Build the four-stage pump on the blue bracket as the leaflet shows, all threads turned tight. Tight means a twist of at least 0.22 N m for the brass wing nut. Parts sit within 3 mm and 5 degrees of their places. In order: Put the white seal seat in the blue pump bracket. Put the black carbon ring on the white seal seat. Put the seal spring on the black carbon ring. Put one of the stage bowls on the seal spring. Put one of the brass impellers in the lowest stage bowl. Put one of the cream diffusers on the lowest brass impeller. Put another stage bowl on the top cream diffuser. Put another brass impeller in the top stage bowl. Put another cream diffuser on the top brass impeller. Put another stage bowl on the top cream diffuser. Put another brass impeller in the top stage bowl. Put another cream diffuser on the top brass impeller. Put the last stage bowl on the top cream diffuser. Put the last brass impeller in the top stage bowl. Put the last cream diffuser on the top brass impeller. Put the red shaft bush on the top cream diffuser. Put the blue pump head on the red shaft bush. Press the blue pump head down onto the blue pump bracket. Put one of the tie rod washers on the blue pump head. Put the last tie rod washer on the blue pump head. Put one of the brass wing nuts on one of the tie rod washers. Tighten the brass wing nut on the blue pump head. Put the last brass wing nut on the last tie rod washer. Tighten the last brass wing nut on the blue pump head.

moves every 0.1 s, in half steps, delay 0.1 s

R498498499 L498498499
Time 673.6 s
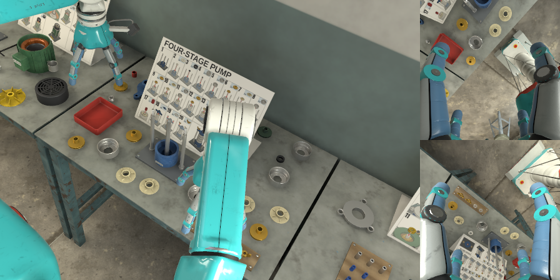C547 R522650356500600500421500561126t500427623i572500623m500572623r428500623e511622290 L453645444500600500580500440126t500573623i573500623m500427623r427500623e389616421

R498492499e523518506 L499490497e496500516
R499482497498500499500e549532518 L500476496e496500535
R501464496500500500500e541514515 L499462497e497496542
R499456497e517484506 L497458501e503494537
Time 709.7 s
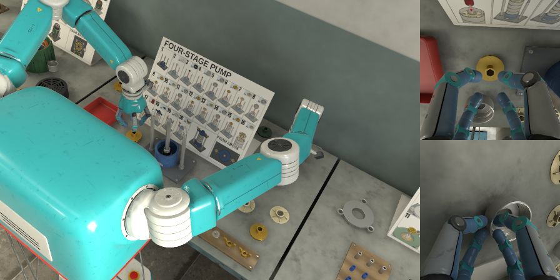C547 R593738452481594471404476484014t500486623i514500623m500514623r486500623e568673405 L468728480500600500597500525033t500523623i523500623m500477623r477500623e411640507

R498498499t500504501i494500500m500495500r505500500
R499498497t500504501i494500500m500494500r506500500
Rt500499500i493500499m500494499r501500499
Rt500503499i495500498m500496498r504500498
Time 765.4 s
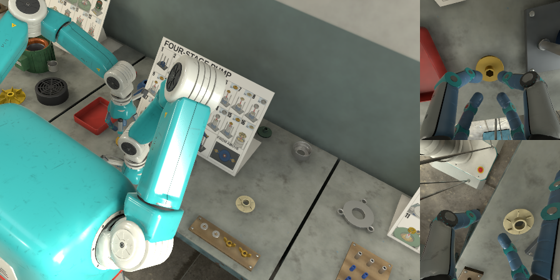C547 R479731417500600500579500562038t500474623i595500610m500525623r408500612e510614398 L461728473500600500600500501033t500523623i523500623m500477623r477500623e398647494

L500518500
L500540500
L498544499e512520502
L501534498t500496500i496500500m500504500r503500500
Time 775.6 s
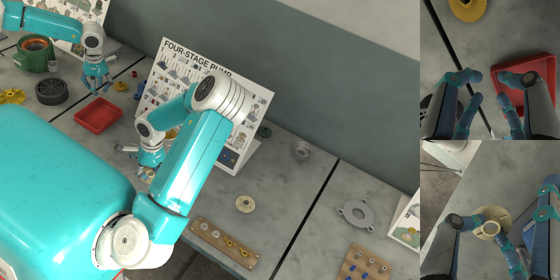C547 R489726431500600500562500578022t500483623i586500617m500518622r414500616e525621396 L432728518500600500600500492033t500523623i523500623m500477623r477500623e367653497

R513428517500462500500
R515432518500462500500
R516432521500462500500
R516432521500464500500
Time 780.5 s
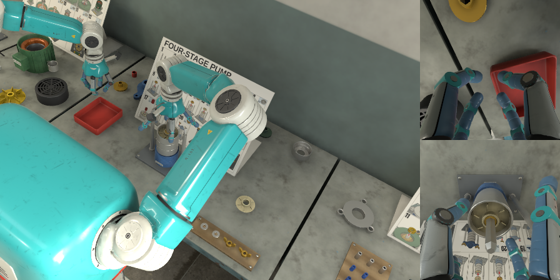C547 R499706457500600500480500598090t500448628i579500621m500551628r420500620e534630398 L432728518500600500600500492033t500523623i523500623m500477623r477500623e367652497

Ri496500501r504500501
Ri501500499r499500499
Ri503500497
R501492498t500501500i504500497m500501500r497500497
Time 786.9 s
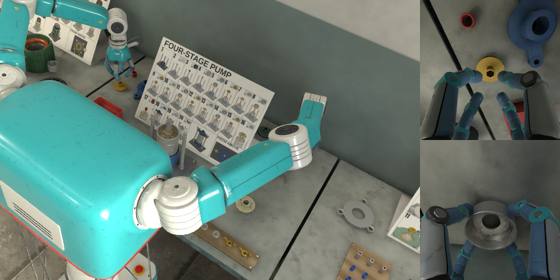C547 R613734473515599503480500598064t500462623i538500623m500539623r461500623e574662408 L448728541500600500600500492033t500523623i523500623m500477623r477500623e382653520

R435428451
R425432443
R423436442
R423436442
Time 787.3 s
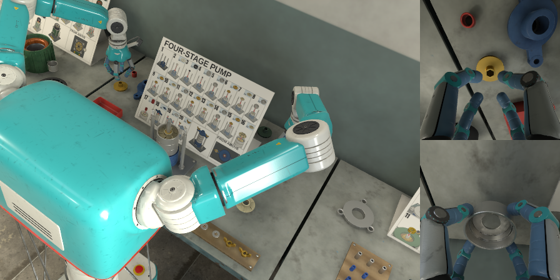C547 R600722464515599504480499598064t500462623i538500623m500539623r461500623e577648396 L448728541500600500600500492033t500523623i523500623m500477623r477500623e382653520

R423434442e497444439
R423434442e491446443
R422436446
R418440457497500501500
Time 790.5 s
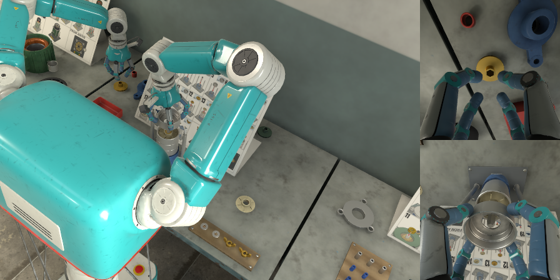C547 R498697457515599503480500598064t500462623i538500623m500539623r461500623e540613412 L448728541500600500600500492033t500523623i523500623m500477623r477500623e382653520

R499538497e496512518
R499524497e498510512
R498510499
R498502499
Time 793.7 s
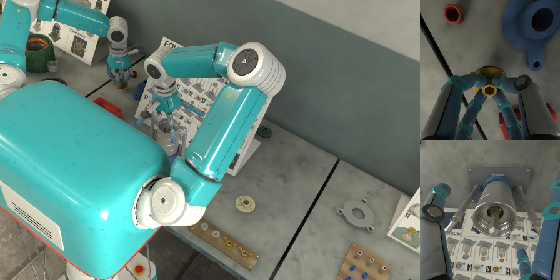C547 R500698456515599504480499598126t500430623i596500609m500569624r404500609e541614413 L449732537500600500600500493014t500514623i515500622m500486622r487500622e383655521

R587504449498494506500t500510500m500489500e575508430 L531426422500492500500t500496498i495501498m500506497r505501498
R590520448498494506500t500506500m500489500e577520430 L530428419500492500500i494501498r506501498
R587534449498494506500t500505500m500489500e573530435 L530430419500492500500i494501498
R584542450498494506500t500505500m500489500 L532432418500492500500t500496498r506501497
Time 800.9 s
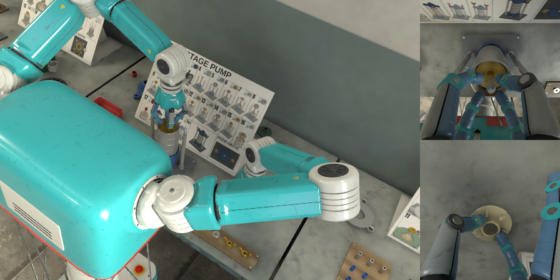C547 R558733422500600500466500594022t500483623i587500616m500519623r412500615e582642364 L497694459500600501598499520030t500521623i522500623m500477623r477500624e436626495

R441418534500504500500r501500500e483458530 L469440561t500503501
R438420535500506500500i497500501r498500499e481454535 L460476585
R438420535e478456537 L451502593
R439422533499504502500i499500501r501500501e475458538 L449514592
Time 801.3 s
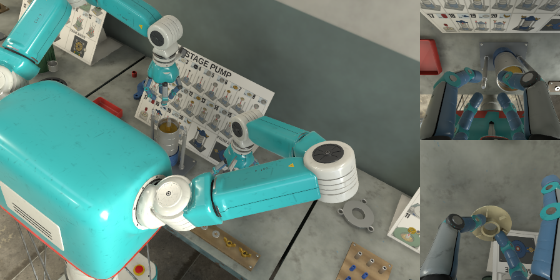C547 R547718428500600500469500595022t500483623i583500618m500519623r413500616e579636369 L490686472501600501598499521034t500524623i524500623m500477623r476500623e427624500

R439422533499506502500r501500501 L446524589
R438422535500506500500 L444528588
R438424537500504500500r499500499 L442530587e431524532
R435426538500504500500 L443530586e431522526
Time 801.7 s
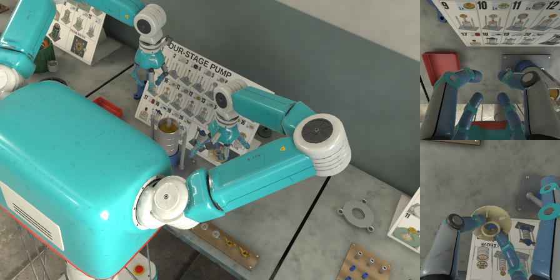C547 R534702436500600500472500596022t500483623i583500618m500519623r413500616e573626378 L479692492500600501598500521034t500524624i524500623m500477623r476500623e411629510

R432432539500506500500 L446528584e434526523
R427440541 L447530587e437528520
R420462545499504502500 L449534588500500500500
R414486547500506500500e443478573 L455536588
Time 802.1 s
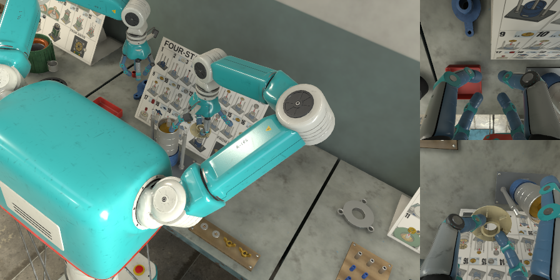C547 R519689445500600500476500597022t500483623i583500618m500519623r415500617e564618388 L467699511500600501598500520034t500524624i524500623m500477623r476500623e397635515

R418502544500506500500e440484572 L469540591
R426508539e445492563 L481546593
R442512530502502501500 L490550592500502500500
R458512521 L494552592
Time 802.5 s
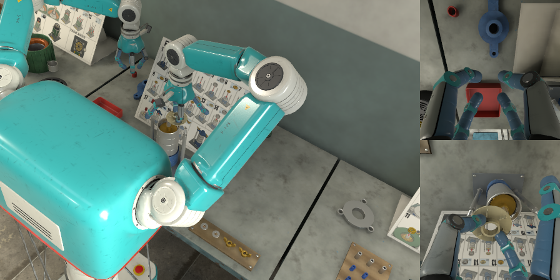C547 R502690455500600500479501598022t500483623i583500618m500519623r415500617e551614403 L461709530500600500598500520034t500524624i524500623m500477623r476500623e391642518

R477506511 L494552592
L493550589
L493548583
L495546573
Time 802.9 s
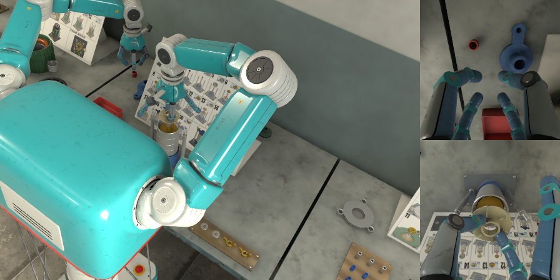C547 R498691457500600500479500598022t500483623i583500618m500519623r415500617e547615408 L459721550500600500598500520034t500524624i524500623m500477623r476500623e394651521

L497542554
L498536535
L498518516
L499504504
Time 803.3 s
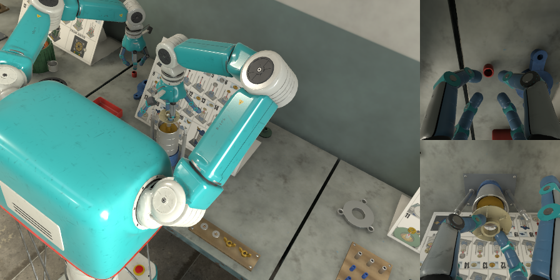C547 R499691457500600500479500598022t500483623i583500618m500519623r415500617e547615408 L459730561500600500598500519034t500524624i524500623m500477623r476500623e400660522

hold
hold
hold
R498506499
R498518499
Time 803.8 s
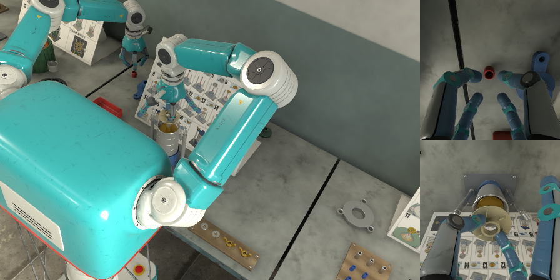C547 R499691457500600500479500598022t500483623i583500618m500519623r415500617e547615408 L459730561500600500598500519034t500524624i524500623m500477623r476500623e400660522

R500536500
R500546500
R499544497e498512516
R499534497e495508513
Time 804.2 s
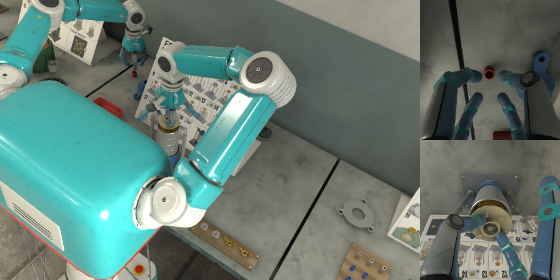C547 R499698457500600500479500598022t500483623i583500618m500519623r415500617e548618411 L459730561500600500598500520034t500524624i524500623m500477623r476500623e400660522

R499516497
hold
hold
hold
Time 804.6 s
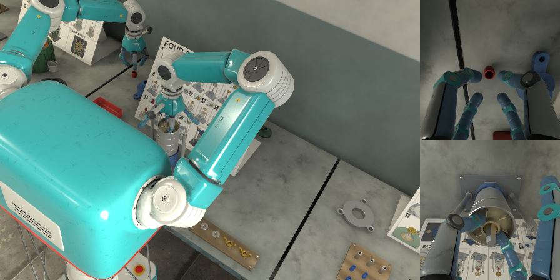C547 R499703457500600500479500598022t500483623i583500618m500519623r415500617e547619413 L459730561500600500598500520034t500524624i524500623m500477623r476500623e400660522

R498498499m500496499 L497518497
R498500499t500501500m500499500r499500499 L497540497
Rt500499500m500501500r499500500 L496544499
R499496497t500497500m500502500 L498534499t500495500i497500501m500505500r505500500
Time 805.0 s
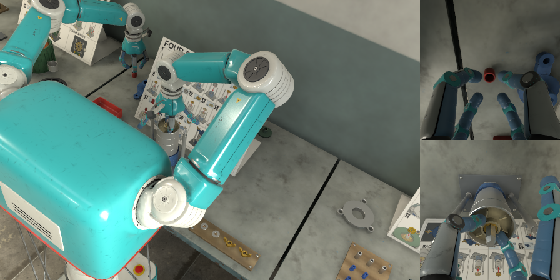C547 R499703457500600500479500598023t500483623i583500618m500519623r415500617e547619413 L458734561500600500598500519034t500524624i524500623m500477623r476500623e400662522

R499490497t500497500m500503500r499500499 L499522497t500494500i490500501r506500500
R499486497t500496500m500503500 L499512497t500494500i490500500m500506500r506500500
R500480500t500496500i505500496r495500497 L498506499t500494500i494500500m500506500r506500500
R501478498i509500494r492500494 Lt500498499i497500499m500502499r502500499
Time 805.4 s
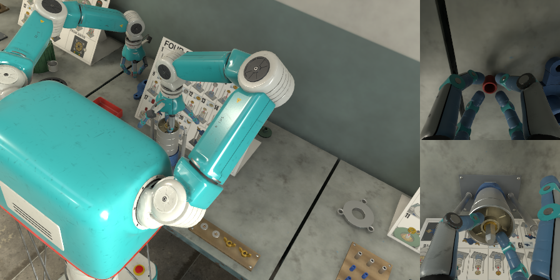C547 R499702457500600500479500598029t500480623i583500618m500522623r415500617e547618413 L458740561500600500598500520024t500518624i517500624m500481623r481500624e401665523

R499484497t500498500i510500493r491500493 L500500500t500495498i493500497m500507497r508500497
Ri508500494 Lt500495497i491500496m500507496r508500496
R498496499i505500496r496500496 Lt500495498m500507498
Rr497500498 L499496497i493500497m500506498r507500497
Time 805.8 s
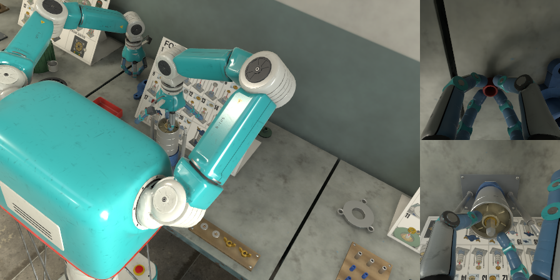C547 R499699457500600500479500598033t500477623i593500612m500523623r407500611e547618411 L458741561500600500598500519016t500515623i514500623m500485622r484500623e401666523

Ri502500498
Rm500501500
Rt500493502m500508502
Rt500478505i502500498m500523505
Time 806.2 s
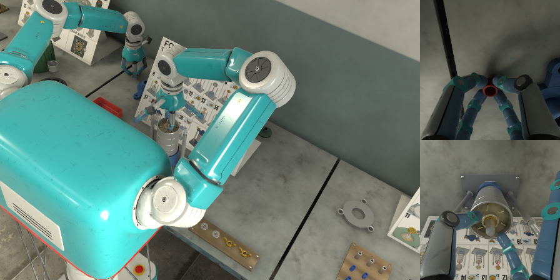C547 R499699457500600500479500598034t500476623i595500610m500523623r404500609e547618411 L458741561500600500598500520016t500514623i514500623m500485623r484500623e401666523

Rt500463503i503500497m500538503
Rt500463498m500540497
Rt500471495m500529495
Ri502500498
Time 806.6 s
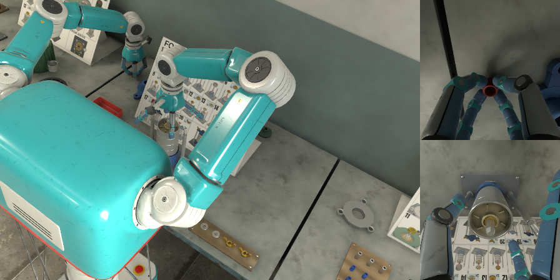C547 R499699457500600500479500598102t500442627i594500611m500557627r404500609e547618412 L458741561500600500598500520016t500514623i514500623m500485623r484500623e401666523

hold
hold
R515482488t500505500m500497500e498500499 L500470483e492476497
R535470474500502500500t500513500i503500497m500488500e528488459 L500444466e482456498
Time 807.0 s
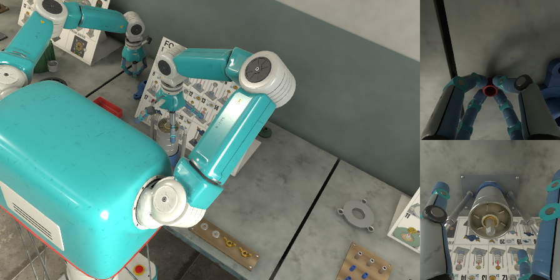C547 R499699457500600500479500598126t500426623i593500611m500572623r404500609e547618412 L458741561500600500598500520016t500514623i514500623m500485623r484500623e401666523

R558484457502504501500e545494440 L502430441
R572510448500506500500t500510499m500490499e555508437 L504434419
R575528447500508500500t500507499m500490499e556514440 L507434411
R572538443500508500500t500506500m500489500e554520441 L506438408
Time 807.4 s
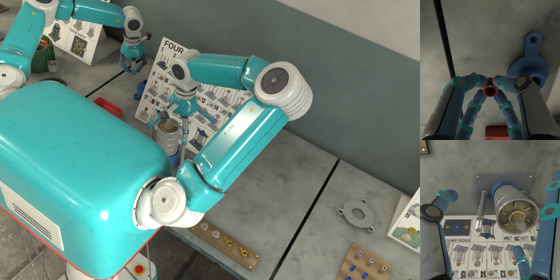C547 R510697449500600501482499598107t500440623i593500611m500560624r404500609e556617401 L459729549500600501598499520016t500514623i514500623m500485623r484500623e395655521

R566546441500508500500t500505500m500488500e549524443 L505438406
R562552442498508499500t500506500m500488499e545526446 L505438406
R561554444498508499500t500507500m500488496e543530448 L507438407
R558552447500508500500t500508500m500488492e539532446 L510440408
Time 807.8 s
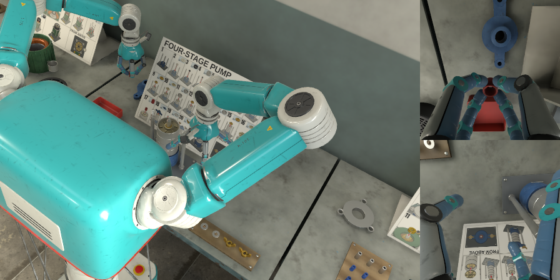C547 R524708437500600500488500599086t500447623i593500611m500546623r404500609e567622388 L461716530501600501598499520016t500514623i514500623m500485623r484500623e391645519

R546540457500506500500t500508500m500487489e529526455 L523446408
R533528469500504500500t500508498m500489492 L536450409
R528522476501504498500t500509494m500489495 L549456414
R527522478t500510491m500491498 L556460416
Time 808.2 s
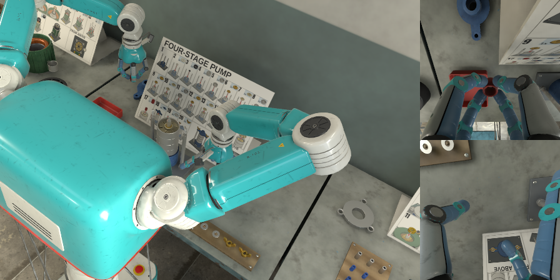C547 R535718428499600500493500600057t500459622i593500611m500529612r404500609e574629377 L467703508501600501598499520016t500514623i514500623m500485623r484500623e398636515

R525522479500502500500t500511490m500494499 L559460415
R520522480500502500500t500510494 L559462415e574470472
R520520482500504500500t500508497 L558466413e574470466
R520518482t500506499 L555472409
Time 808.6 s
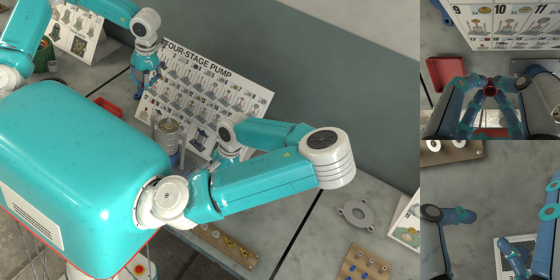C547 R540722424499600500494500600038t500471612i593500611m500523611r404500609e576631373 L478697492500600500598500520016t500514623i514500623m500485623r484500623e409632512

R519518483t500505499 L552476406
R514518486500502500500t500495501i503500498m500496499r501500501 L548478405
R510516489t500502500i503500497m500499500r500500499 L546480410
R508512490i503500497r500500499 L540484419
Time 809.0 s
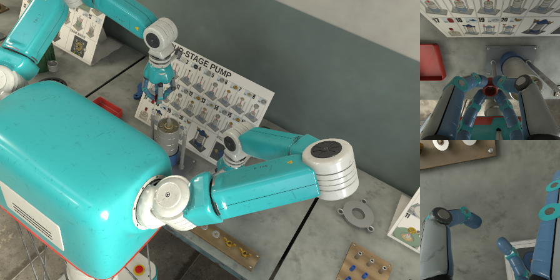C547 R544727421499600500496500600032t500476611i593500611m500522611r404500609e578635370 L490692473500600500598500520016t500514623i514500623m500485623r484500623e425627503

R509512493501502498500r499500499 L532492435
R507512494m500501501r499500500 L524498451
L512500473
R501500498
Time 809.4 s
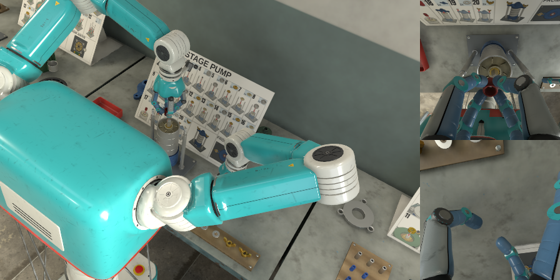C547 R546730419500600500497500600029t500478611i596500608m500521611r403500608e579636369 L497690459500600500598500520016t500514623i514500623m500485623r484500623e436626495

hold
hold
L499506502
L500514504
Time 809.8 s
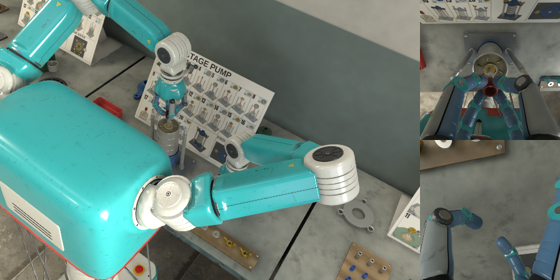C547 R546731419500600500497500600030t500478611i596500608m500521611r404500609e579637369 L498690457500600500598500520016t500514623i514500623m500485623r484500623e436626494

L499514502
L500512500
L498512499
L498514499
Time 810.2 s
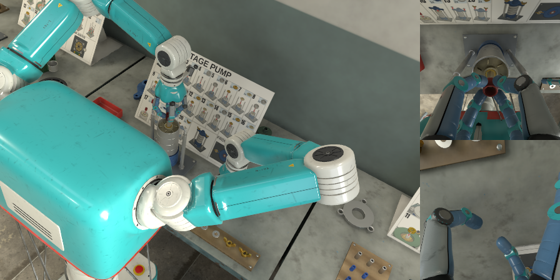C547 R546731419500600500497500600030t500478611i596500608m500521611r404500609e579637369 L498693458500600500598500520016t500514623i514500623m500485623r484500623e437627495

L501516498
L501518498
L498514499
L498510499
